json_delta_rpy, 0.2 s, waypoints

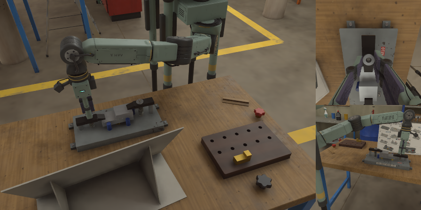R 461 -599 109, 0 1 -100, -100 5 0, 25. Base. Camera 1218 -601 731, -72 26 -65, 36 93 -2

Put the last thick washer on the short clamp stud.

{"arm": {"position": {"x": 0.7, "y": 0.7, "z": -9.0}, "grip": 0.13}, "base": {"forward": -0.1, "left": -0.1, "turn_left": 0.0}}
